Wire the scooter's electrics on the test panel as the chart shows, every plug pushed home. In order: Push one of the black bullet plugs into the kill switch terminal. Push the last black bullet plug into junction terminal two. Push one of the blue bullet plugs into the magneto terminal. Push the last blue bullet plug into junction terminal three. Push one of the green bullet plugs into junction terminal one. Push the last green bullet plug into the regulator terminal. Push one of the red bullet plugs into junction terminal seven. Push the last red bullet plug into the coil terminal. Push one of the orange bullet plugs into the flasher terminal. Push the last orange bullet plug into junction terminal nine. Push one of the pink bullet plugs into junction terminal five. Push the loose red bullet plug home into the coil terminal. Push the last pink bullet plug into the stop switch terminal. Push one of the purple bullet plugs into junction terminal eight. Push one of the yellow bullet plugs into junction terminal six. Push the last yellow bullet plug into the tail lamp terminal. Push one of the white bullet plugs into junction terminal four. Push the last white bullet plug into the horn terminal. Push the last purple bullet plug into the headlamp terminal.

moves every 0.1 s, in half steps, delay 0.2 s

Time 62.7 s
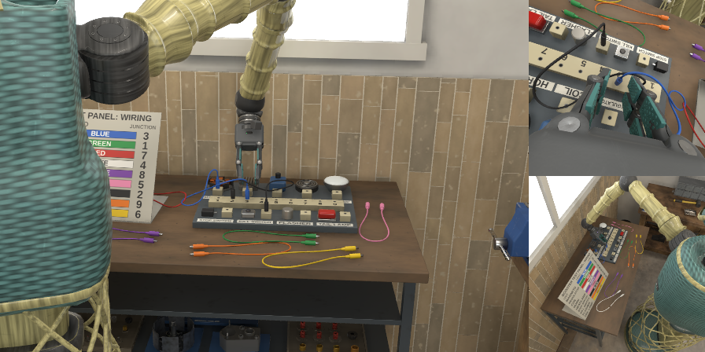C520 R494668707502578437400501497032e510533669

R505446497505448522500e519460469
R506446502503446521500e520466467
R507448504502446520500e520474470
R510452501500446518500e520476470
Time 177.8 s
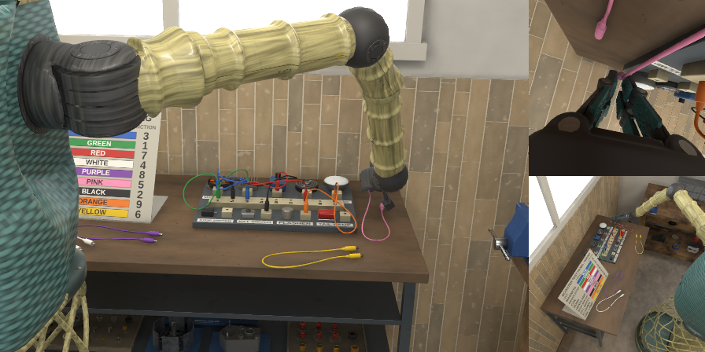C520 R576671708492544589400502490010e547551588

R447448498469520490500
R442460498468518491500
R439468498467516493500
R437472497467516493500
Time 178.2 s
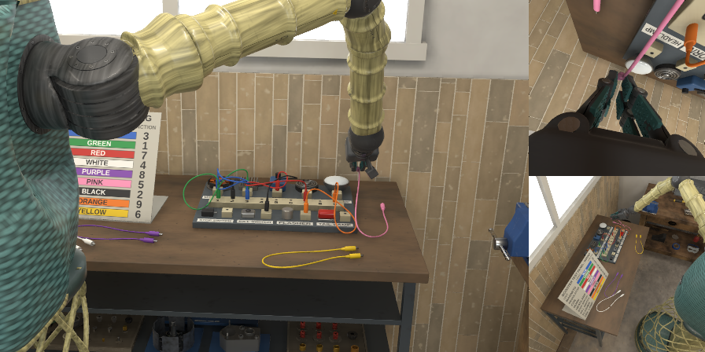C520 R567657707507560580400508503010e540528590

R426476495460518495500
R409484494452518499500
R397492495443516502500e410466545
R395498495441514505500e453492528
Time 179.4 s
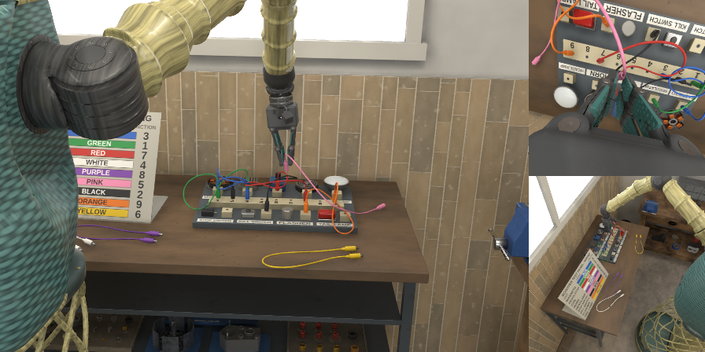C520 R518656705510599490401512511010e504520620

R489544501474496509500e501596524
R494542501477496509500e491592526
R494540501482496509500e488578521
R496538502489498507500e499570510
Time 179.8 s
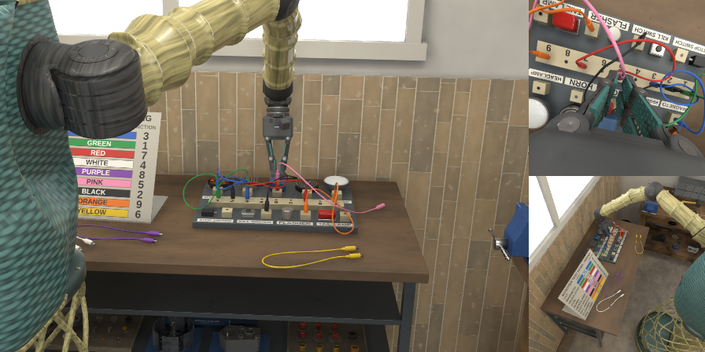C520 R514666705502595468400505507010e505541626

R497526500e506544502
R501512498
hold
hold
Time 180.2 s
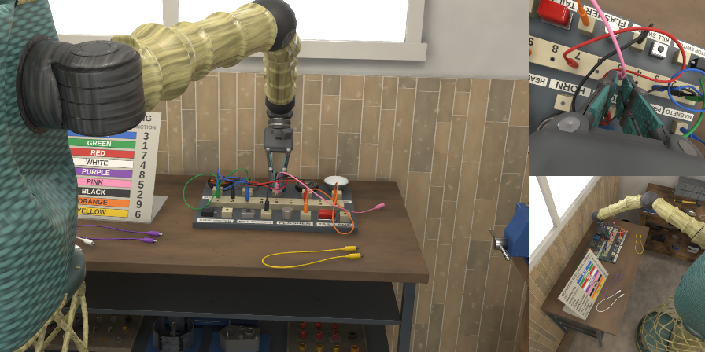C520 R513674705498591459400500506010e505555629

hold
hold
hold
R499500502
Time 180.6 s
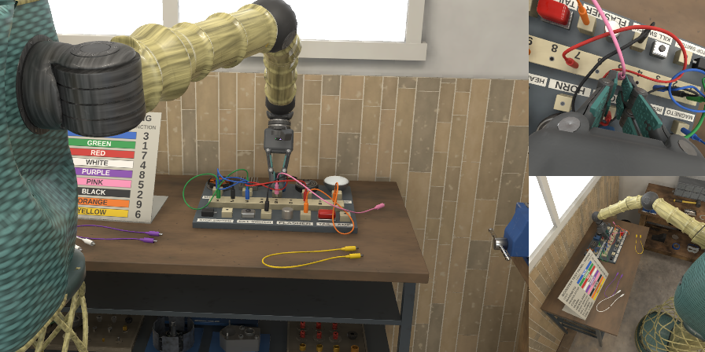C520 R513674705498591459400500505010e505555629

hold
hold
hold
hold
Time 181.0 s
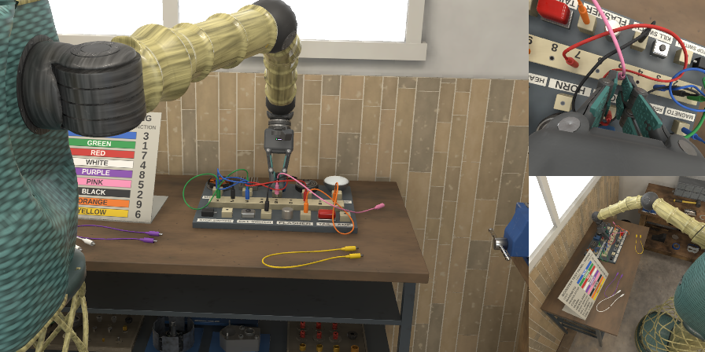C520 R513674706498591459400500505010e505555629

R498506496
R499512494
R498512496
R498512499
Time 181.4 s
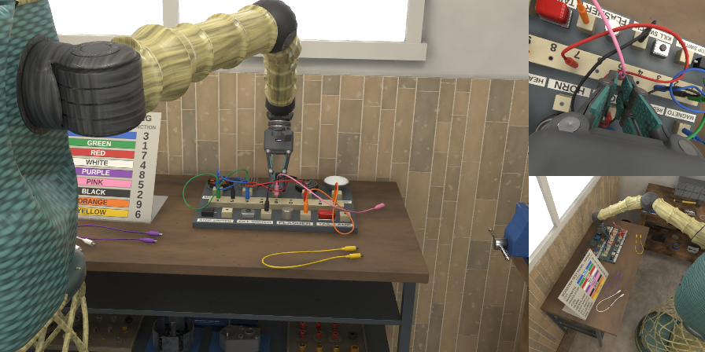C520 R513675705498591459400500505010e505556629

R498512499
R498514499
R498518499
R498520499500500500500
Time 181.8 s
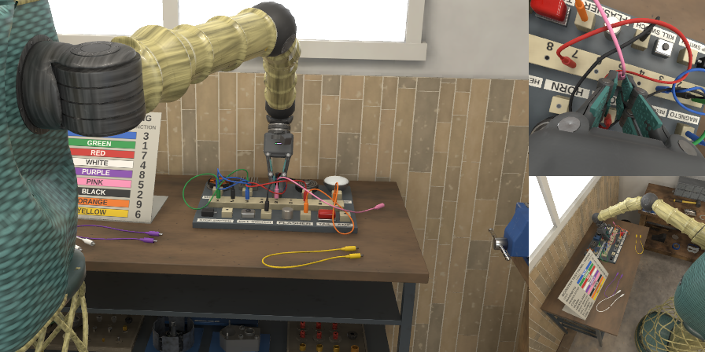C520 R513677705498591459400500505010e504557629

R500520497
R500522497
hold
hold
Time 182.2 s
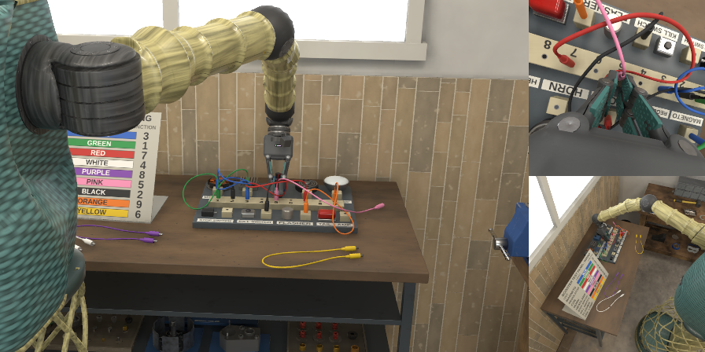C520 R513679705498591458400501505010e504560630

R500510497
R500504497502500501515
hold
hold
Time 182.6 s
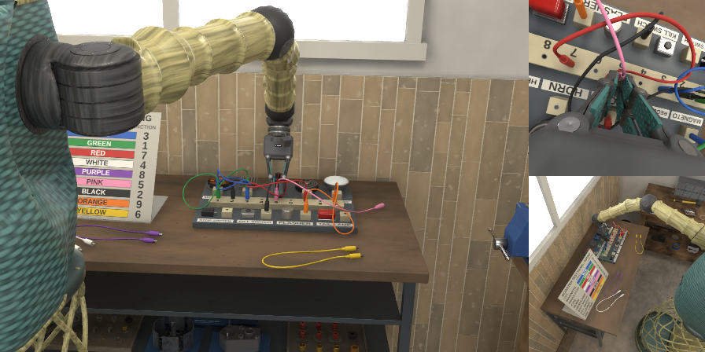C520 R513679705498591458400501505010e504560630

hold
R499492502
R500470513
R500446521
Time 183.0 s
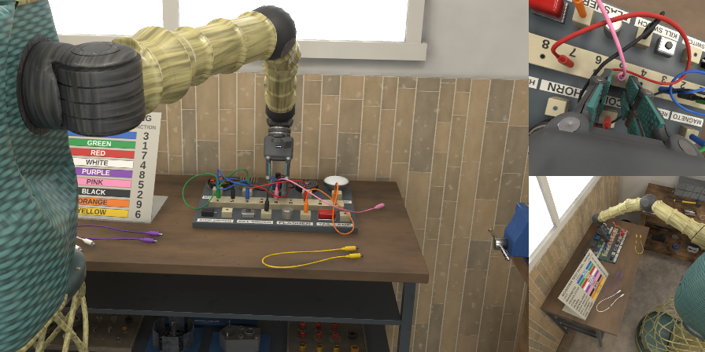C520 R513679705498591459400500505025e504559629

R499432526
R499430526
R501428530
R501430527501500498500
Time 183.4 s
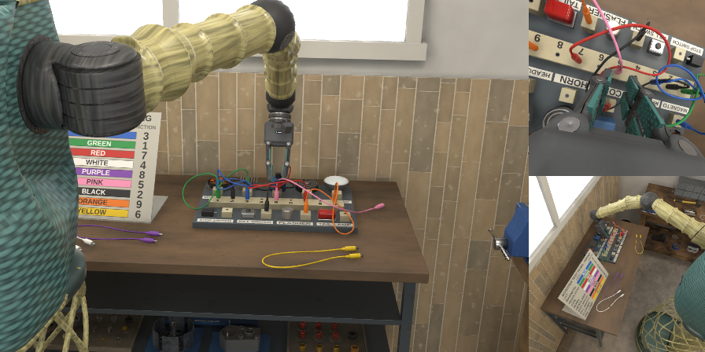C520 R513669709497591458400500505025e504556629

R498462514
R499490504
hold
hold
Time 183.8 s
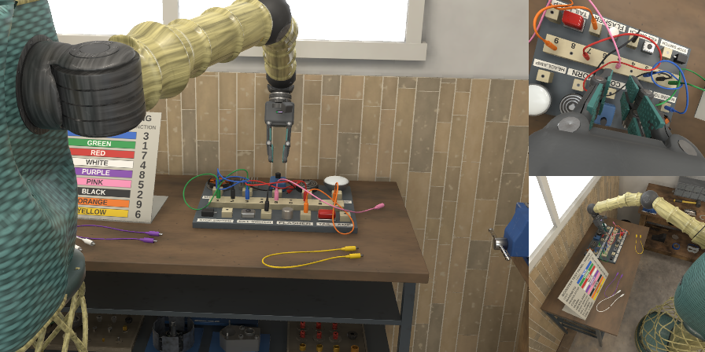C520 R514657714498591459400500505026e502551630

hold
R501496498508494491506
R505494497515488482500e502438491
R505492494523482472500
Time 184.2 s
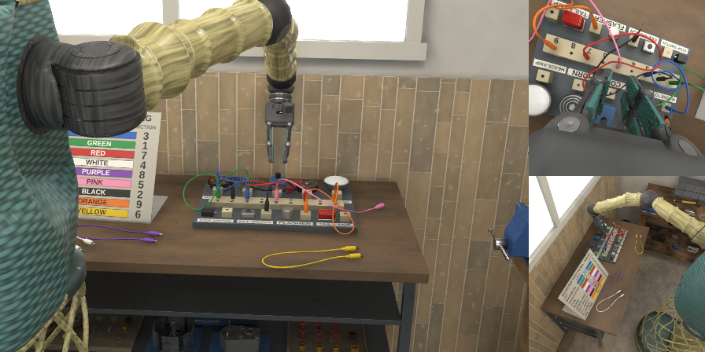C520 R514657714499591459400501505025e502552630

R504494493530474468500
R505496494533468467500
R508498494531464469500
R509500492532460472500
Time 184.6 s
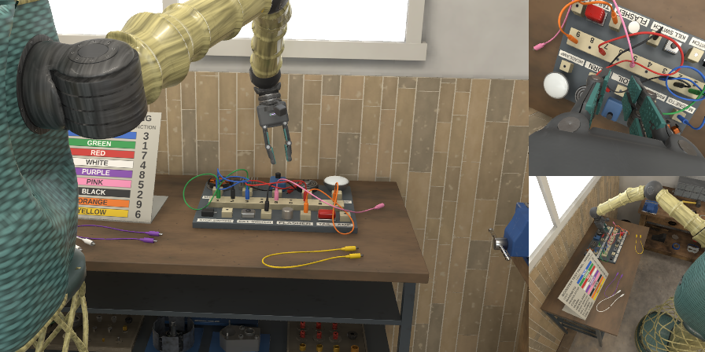C520 R516657713524595479403523491031e501535627

R509500492529458475500e451424496
R511500493526456478500e442436501
R511500493524454481500e438448506
R508502494517460486500e447464508
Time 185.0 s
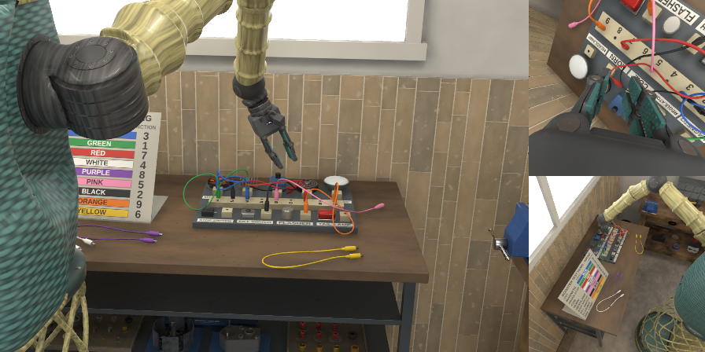C520 R518657711545589510416546470031e494518625

R508504496513466490500e454478508
R508506496511470493500e458488509
R508506494508470494500
R507504495507468495500
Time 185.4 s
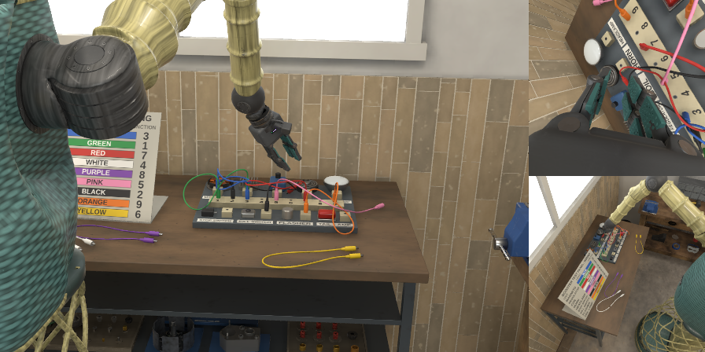C520 R520658710546582535432558455031e483509627

R508506496507464498500
R513508497508460499500
R514510499507452501500
R511510499504444501500
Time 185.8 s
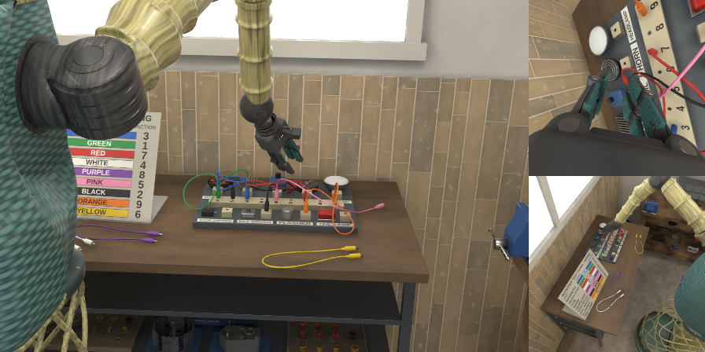C520 R522659709538578549447562442031e491509623

R510510501502442504500
R510510501498444509500
R510512501494444513500
R510512503490444515500
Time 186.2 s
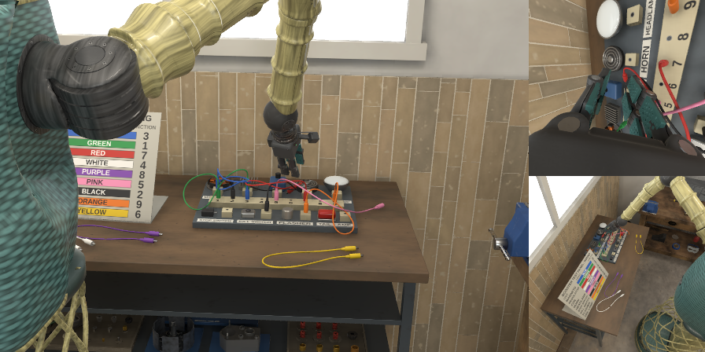C520 R524662709514578561472562426031e518516608

R510510506486446517500
R506512505487454515500
R505518504491470511500
R503520500495484506500
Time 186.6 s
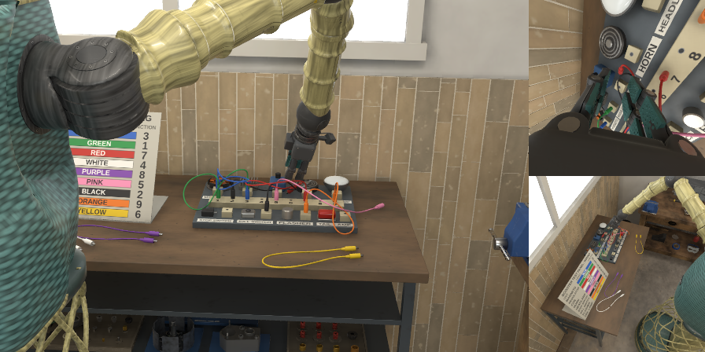C520 R526665709482583552498553415031e532526600

R499510502
R500502500
hold
hold
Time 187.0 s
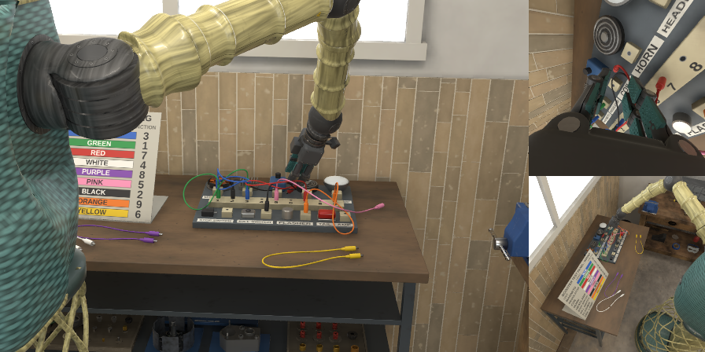C520 R526669709473584547505550413031e534532600

hold
R492510509500498500487
R487520518500498497500
R485526521498498496500
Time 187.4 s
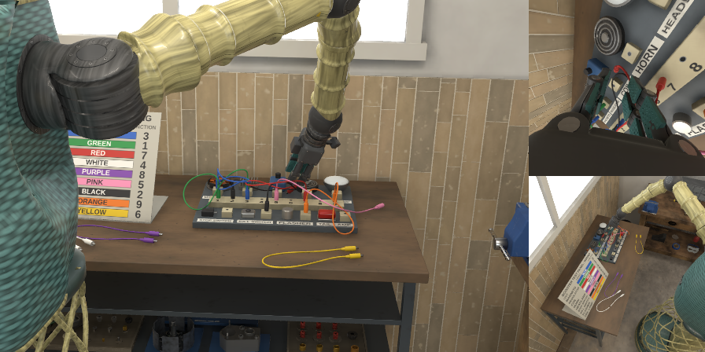C520 R526669709473584547505550414031e534533600

R484524523498496496500
R486528520
R489530517
R493524512
